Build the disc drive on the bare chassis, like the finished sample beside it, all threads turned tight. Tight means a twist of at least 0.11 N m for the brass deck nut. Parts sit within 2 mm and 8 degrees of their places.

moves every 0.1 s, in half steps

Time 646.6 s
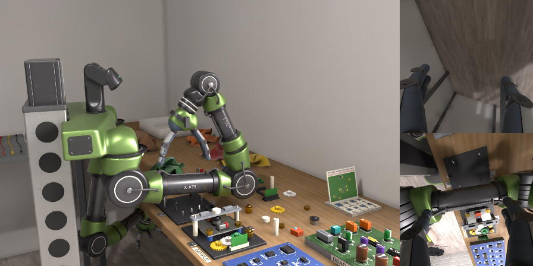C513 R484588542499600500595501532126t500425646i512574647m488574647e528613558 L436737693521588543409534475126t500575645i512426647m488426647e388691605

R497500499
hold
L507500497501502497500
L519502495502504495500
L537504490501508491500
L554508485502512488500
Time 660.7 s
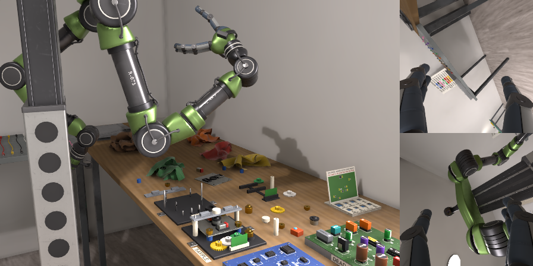C513 R491494575414463534451577459126t500425646i512574647m488574647e461569529 L351629650442549565478567429126t500575645i512426647m488426647e327529622

R534620538470534570500
R528634534467534569500
R523648530465536570500
R535672529460546574500
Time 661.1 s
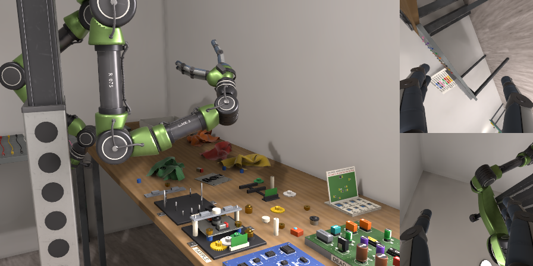C513 R497516581443442558418542461126t500425646i512574647m488574647e436571522 L351629650442549565478567429126t500575645i512426647m488426647e327529622

R571708528452568575500
R609740515442588570500
R630766492431600560500
R625782463418600549500
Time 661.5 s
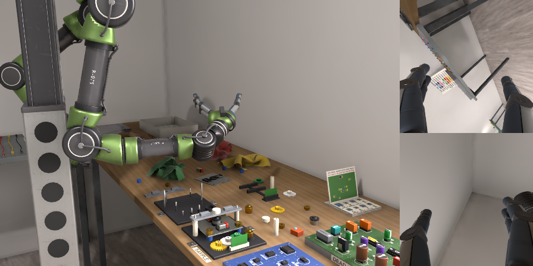C513 R515555584501456590400500501126t500425646i512574647m488574647e415568518 L351629650442549565478567429126t500575645i512426647m488426647e327529622

R598786442399594533500
R554752440379574509500
R515682455367546479500
R493602472365520457500
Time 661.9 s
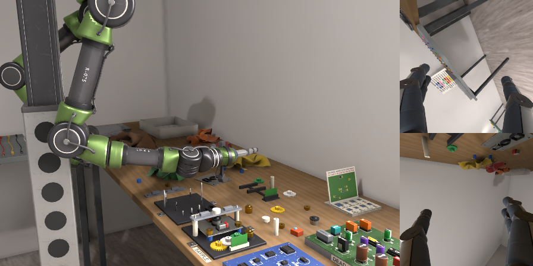C513 R525596576539517591408513537126t500425646i512574647m488574647e406565517 L351629650442549565478567429126t500575645i512426647m488426647e327529622

R491544478371504446500
R496516467378502447500
R499514442385510455500
R498524415392522467500
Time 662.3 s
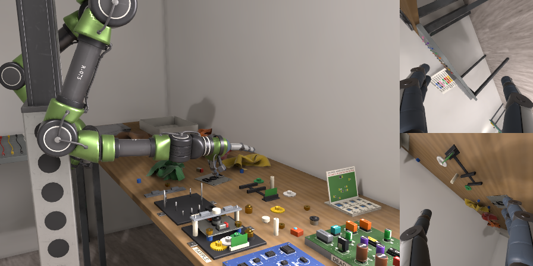C513 R524601569553559561420558514126t500425646i512574647m488574647e401562510 L351629650442549565478567429126t500575645i512426647m488426647e327529622

R491532390399530480500
R480536373404536491500
R465532363405536499500
R455522359409536504500
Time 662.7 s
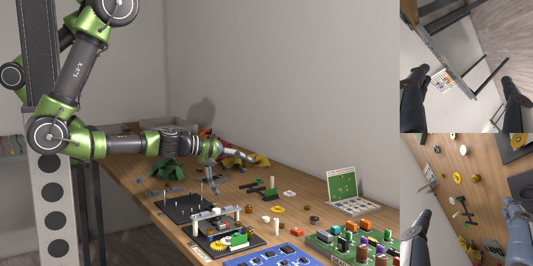C513 R521607547565575511425566493126t500425646i512574647m488574647e397558501 L351629650442549565478567430126t500575645i512426647m488426647e327529622

R449510361415536508500
R450498369426538514500
R457490386443542518500
R467486410466548524500
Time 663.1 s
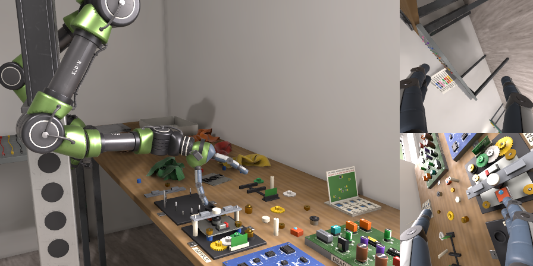C513 R513606524557575467418556486126t500425646i512574647m488574647e396555494 L351629650442549565478567430126t500575645i512426647m488426647e327529622

R480490439493554526500
R492494469517554526500
R500500496532552526500
R505500513537546524500
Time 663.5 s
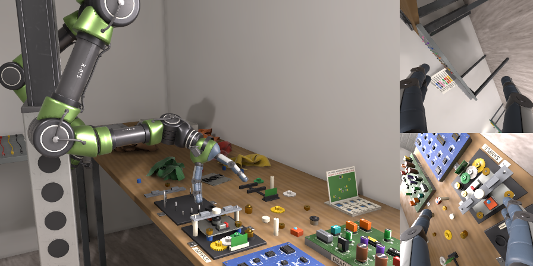C513 R510605519534585460411543515126t500425646i512574647m488574647e401559499 L351629650442549565478567430126t500575645i512426647m488426647e327529622

R508498525539540523500
R508494531539532521500
R508490536536526520500
R506488536535520518500
